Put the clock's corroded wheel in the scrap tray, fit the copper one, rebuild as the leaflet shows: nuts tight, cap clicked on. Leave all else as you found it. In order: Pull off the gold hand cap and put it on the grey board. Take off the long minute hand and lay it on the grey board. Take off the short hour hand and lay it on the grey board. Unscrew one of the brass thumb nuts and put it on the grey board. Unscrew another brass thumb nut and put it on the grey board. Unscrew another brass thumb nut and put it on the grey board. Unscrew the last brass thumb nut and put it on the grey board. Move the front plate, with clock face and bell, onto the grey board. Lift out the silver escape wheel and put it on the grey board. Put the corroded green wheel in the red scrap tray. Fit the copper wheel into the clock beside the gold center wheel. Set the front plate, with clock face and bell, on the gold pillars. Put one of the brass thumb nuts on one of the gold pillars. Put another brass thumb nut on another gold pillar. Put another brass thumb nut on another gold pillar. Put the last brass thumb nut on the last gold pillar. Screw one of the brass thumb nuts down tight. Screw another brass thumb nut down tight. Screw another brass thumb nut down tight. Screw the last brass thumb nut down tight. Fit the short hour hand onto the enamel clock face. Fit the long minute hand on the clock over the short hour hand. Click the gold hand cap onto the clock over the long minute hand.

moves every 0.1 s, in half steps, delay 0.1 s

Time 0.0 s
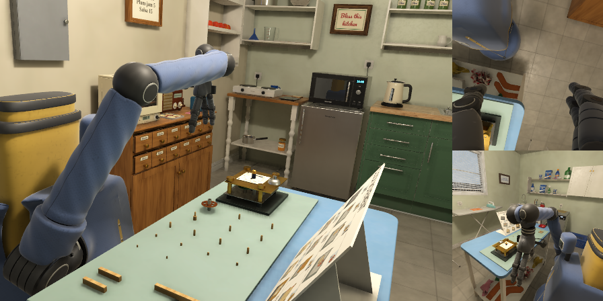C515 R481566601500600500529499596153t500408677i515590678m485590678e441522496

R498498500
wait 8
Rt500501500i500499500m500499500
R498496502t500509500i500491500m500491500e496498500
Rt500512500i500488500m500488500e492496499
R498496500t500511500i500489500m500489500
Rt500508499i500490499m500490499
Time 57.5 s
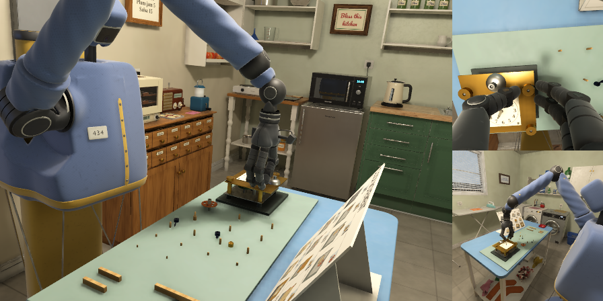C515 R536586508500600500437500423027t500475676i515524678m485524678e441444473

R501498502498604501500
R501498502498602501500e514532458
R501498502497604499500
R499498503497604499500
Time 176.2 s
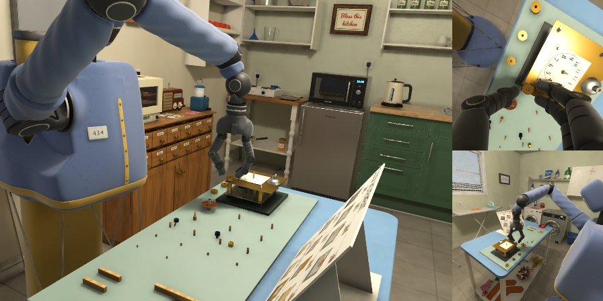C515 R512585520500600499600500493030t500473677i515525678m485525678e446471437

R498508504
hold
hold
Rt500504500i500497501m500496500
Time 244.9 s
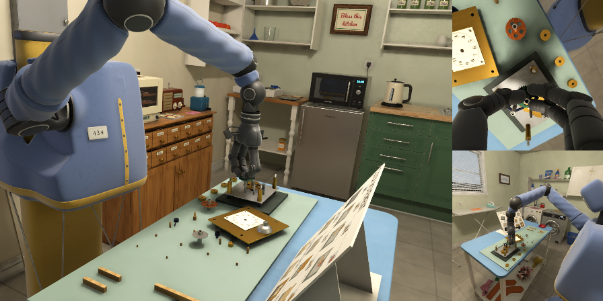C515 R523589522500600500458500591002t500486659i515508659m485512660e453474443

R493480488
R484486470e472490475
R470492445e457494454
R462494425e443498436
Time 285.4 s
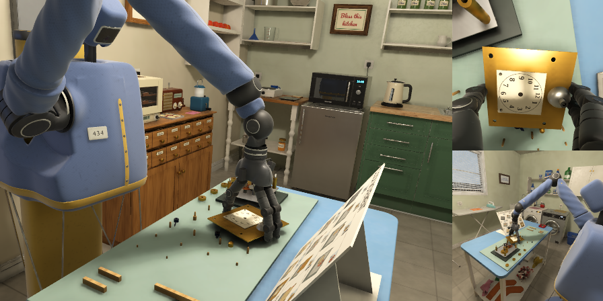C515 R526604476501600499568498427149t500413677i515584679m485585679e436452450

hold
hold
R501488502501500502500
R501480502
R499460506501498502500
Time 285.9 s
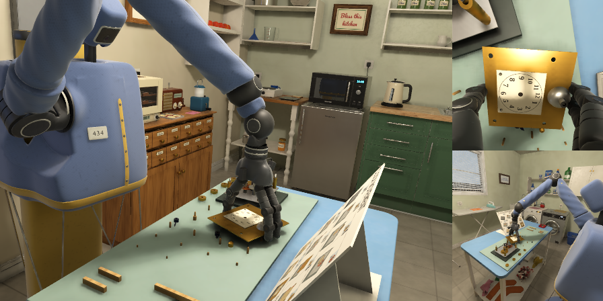C515 R526603476500600499568499427149t500413677i515584679m485585679e436452450

R500436514500496500500
R502420534500492500500
R505420553500490500500e486464542
R508434573500486500500e497470552
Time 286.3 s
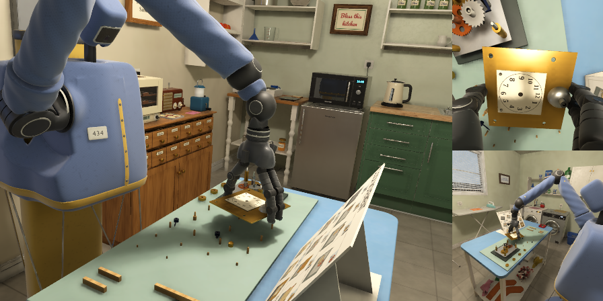C515 R526591480500600500571500430149t500413677i515584679m485585679e432446453

R509448586500482500500
R510464591500478500500
R510474595500478500500
R510484595500478500500
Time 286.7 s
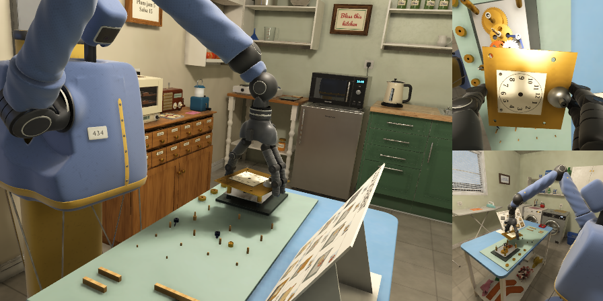C515 R529582501501600499582499442149t500413677i515584679m485585679e433440467

R511490592500480500500
R509498577500484500500
R506502562501488502500
R502504541503492501500
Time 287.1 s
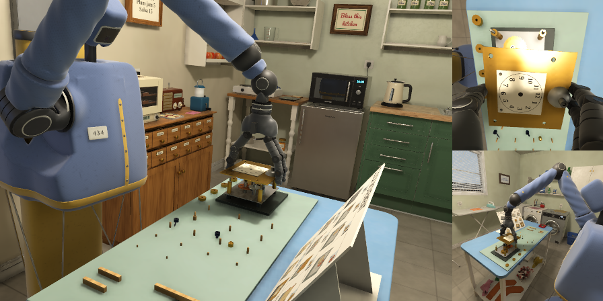C515 R531582516500600499588499452149t500413677i515584679m485585679e437439475

R501504523502494499500
R499500510
hold
hold
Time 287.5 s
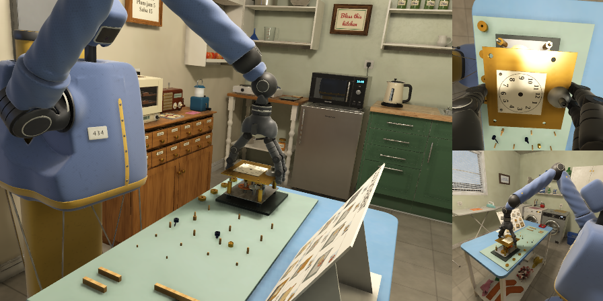C515 R531583521500600500589500455149t500413677i515584679m485585679e439441478

hold
hold
R504494514
R512494526
R517498534
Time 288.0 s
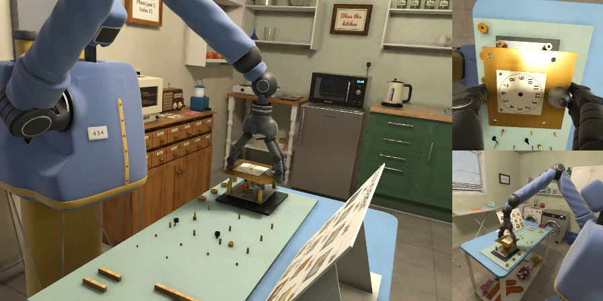C515 R532583523500600500589500455149t500413677i515584679m485585679e441441479

R516504533
R509510522
R501516509
R498518501e517510504
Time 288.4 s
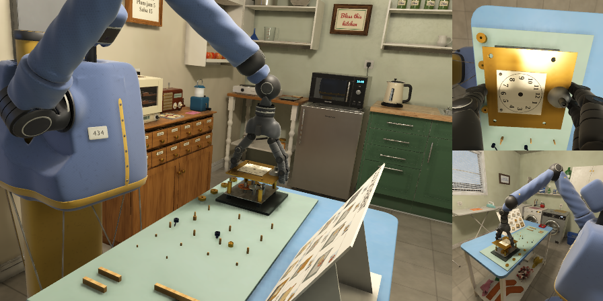C515 R535586528500600500589500455149t500413677i515584679m485585679e444443482

R498516501e514510503
R499512503e513512501
R498510501
R498502501
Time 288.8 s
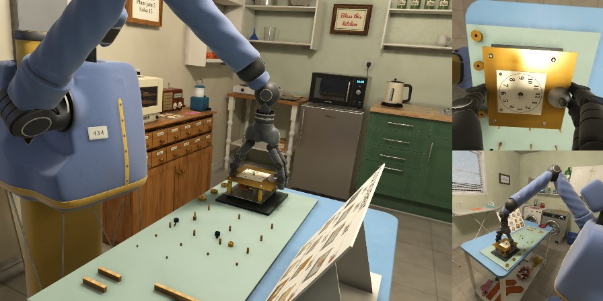C515 R535591528500600500589500455149t500413677i515584679m485585679e446445482

hold
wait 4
R499496503
R499498503
R499500503
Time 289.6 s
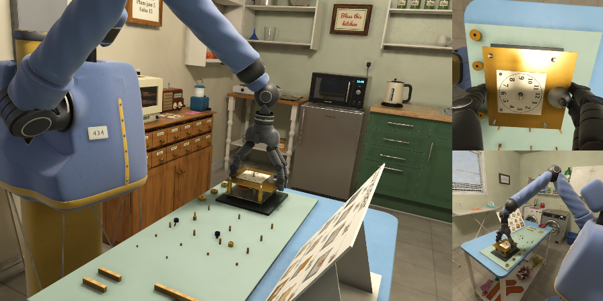C515 R535591528500600500589500455149t500413677i515584679m485585679e447445482

R498500501
R498498501
hold
hold
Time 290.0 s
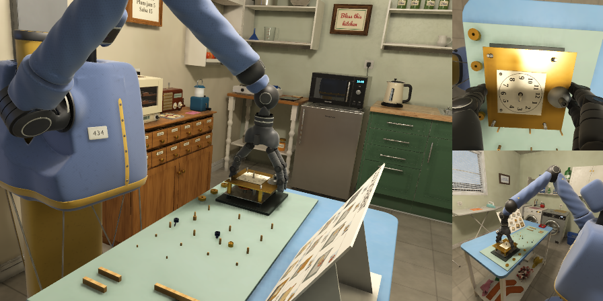C515 R534593528500600500589500455149t500413677i515584679m485585679e447446482

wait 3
R499500503t500520505i500485504m500485504
R499498503t500501500i500500501m500500501
R499486503t500499500i500501500m500501500
R499474503t500497500i500502500m500502500
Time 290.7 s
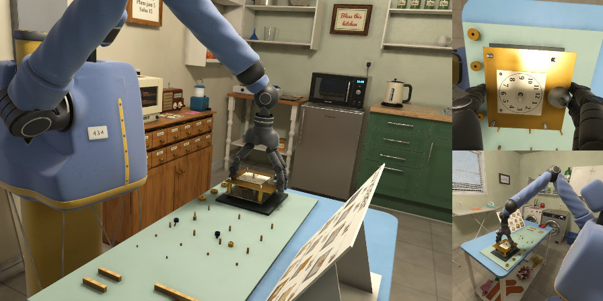C515 R534592528501600500589499455153t500412677i515587678m485587679e447446482

R498462501t500497500i500503500m500503499
R498456501t500494498i500507498m500506497
R499456503m500505498
R499462503
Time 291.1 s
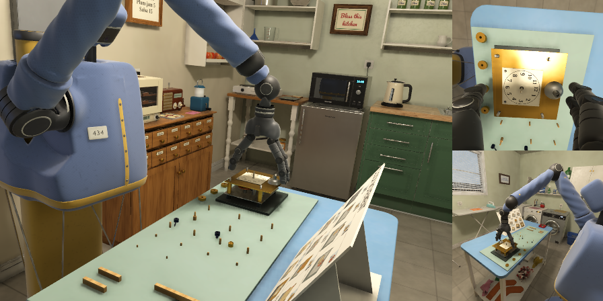C515 R535583528501600500589499455153t500406676i515592677m485592677e443442482

R499474503m500502499
R501484502
hold
Rm500501500
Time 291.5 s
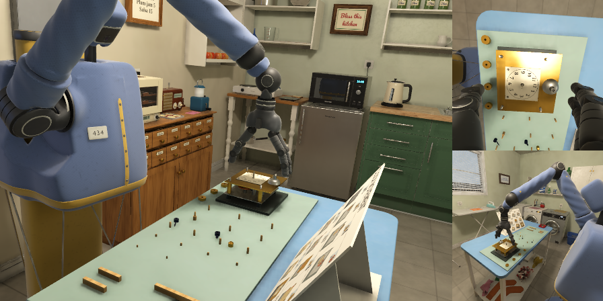C515 R535580528501600500589500455153t500405675i515593677m485593676e441440483

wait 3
Rt500501500i500499500m500499500
Rt500502501i500498501m500497501
Rt500503502m500497502
Ri500498502
Ri500499501
hold
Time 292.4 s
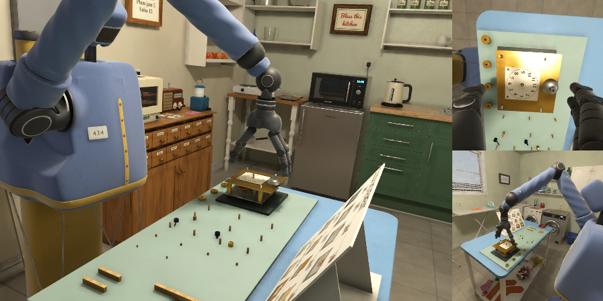C515 R535580527500600500589500455153t500407676i515592677m485592678e441440483

Ri500499500m500499500
hold
R497496507498502501500t500509500i500491500m500491500
R493490516498506501500t500512500i500488500m500488500
R488490526500510500500i500489500m500489500
R486492535500516500500t500508499i500490499m500489499
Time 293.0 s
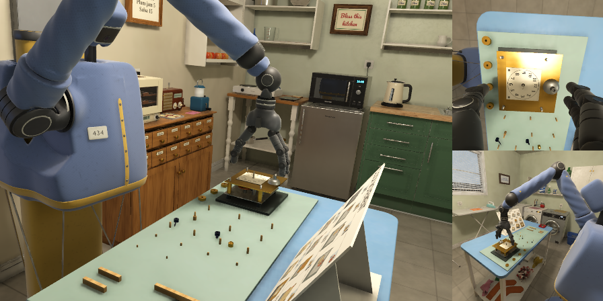C515 R534579529500600500589500454145t500416677i515582679m485583679e441440484

R484496538500524500500t500507500i500489500m500489500
R484498538500530500500t500507500i500489500m500489500
R484498538500536500500t500507500i500488500m500488500
R485500540500544500500t500507500i500489500m500488500
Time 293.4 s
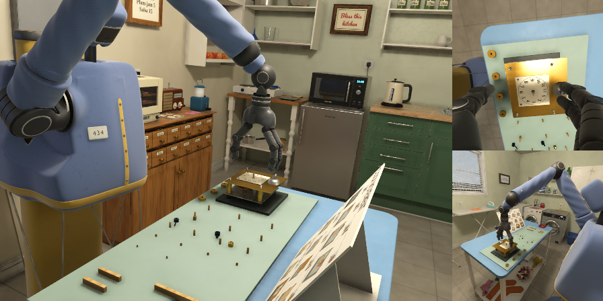C515 R530578537500600500577500436119t500426677i515568678m485568678e442441483

R484502538500552500500t500507500i500489500m500488500
R485502540500558500500t500508500i500488500m500488500
R485502540498560501500t500509500i500488500m500488500
R482502539498562501500t500509500i500488497m500488495e521518499
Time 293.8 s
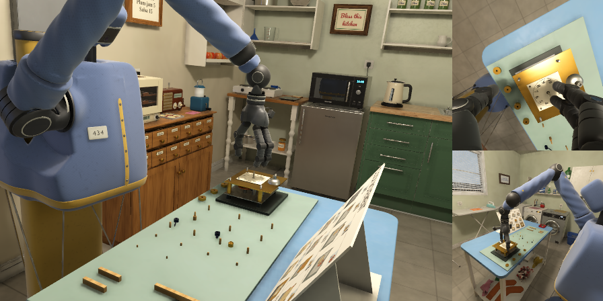C515 R528579544500600500551500414099t500434677i515556678m485555678e445444481

R484504538500562500500t500509499i500488490m500488489e521518496
R484504538499562498500t500509500i500488486m500487483e525522494
R484506538500560500500t500509500i500489486m500489487e526526496
R484508538500554500500t500512493i500490490m500490492e525526498
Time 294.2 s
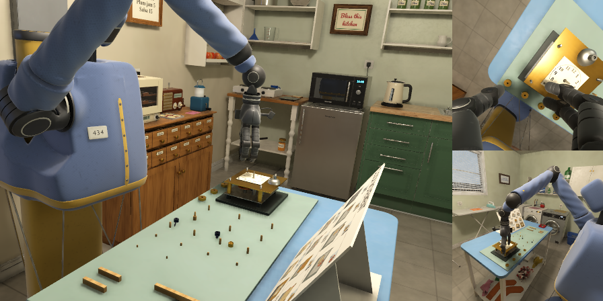C515 R524580553500600500500500400068t500446677i515537667m485536665e450449481

R484508538500546500500t500512489i500490495m500490497e524522501
R484510538500540500500t500511485i500491498m500494499
R486512537500534500500t500512488i500495500m500495500
R485514536500526500500t500510492i500496500m500497500
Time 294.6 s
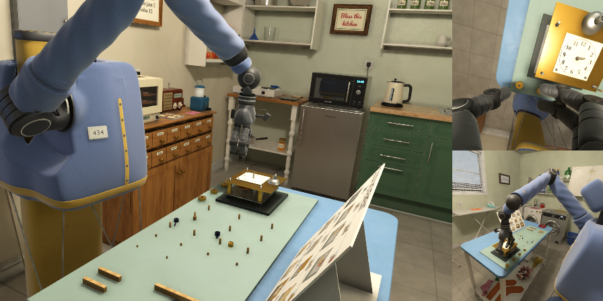C515 R521583561500600500467500406043t500461664i515526660m485526660e455453482

R487518532500518500500t500508496
R489524528500512500500t500506499
R493536519500506500500t500505500
R494550509t500504500
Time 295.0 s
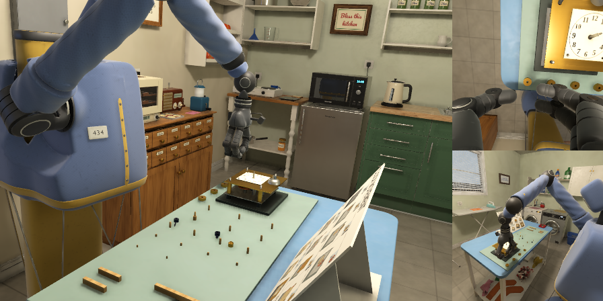C515 R518587567500600500455500410031t500471658i515524660m485524660e458456483

R497556502t500506498i500497498m500497498
R498556501t500501500i500499500m500499500
R498548501t500504499i500496499m500496499
R498532501t500499501i500502501m500501501
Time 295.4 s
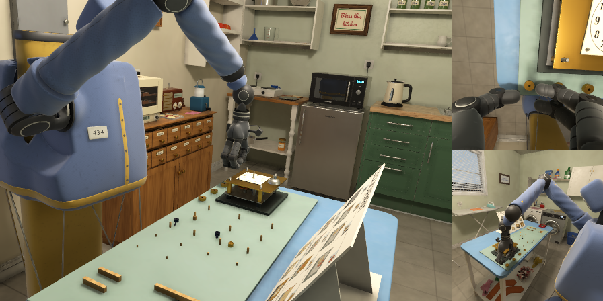C515 R518600568499600500455500411024t500476658i515522659m485522659e465464484

R498516501t500499501i500502501
hold
hold
hold
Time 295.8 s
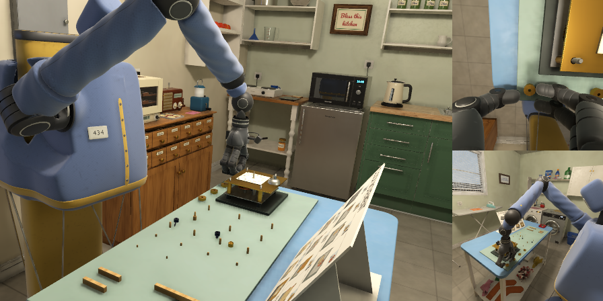C515 R518603568500600500455500411026t500475659i515523660m485523660e466465484

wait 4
R497510502
R496520500499502498500e508508505
R497526499
R498524501
